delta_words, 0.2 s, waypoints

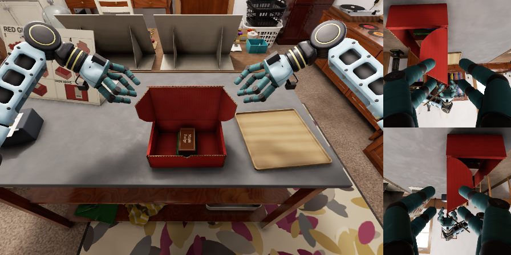R 157 322 432, -75 67 3, 1 5 -100, 34, tips 18 -25 131, 19 25 131, -19 25 131, -19 -25 131. L -183 322 429, 75 67 4, 0 -5 100, 34, tips 19 25 131, 19 -25 131, -19 -25 131, -19 25 131. Base. Head 0 49. Camera 1310, 0 75 66, 100 0 0

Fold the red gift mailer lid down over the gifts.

R left 28 near 2 tipaway 2 ccw 1 open 1t500499500i500500500m500500500r500499500 L right 23 near 4 tipaway 2 open 1i500500500m500500500r500500500 B500500500
